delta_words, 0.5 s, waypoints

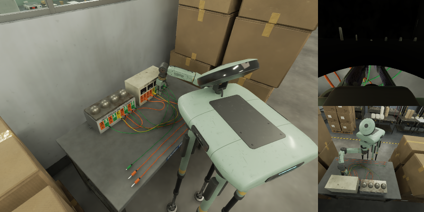R 30 890 1186, -10 99 8, 64 0 77, 11. Base. Camera 952, 2 67 75, 100 -3 0

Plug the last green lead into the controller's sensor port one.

R left 9 up 1 away 8 tipaway 2 tipleft 2 close 11 B500500500
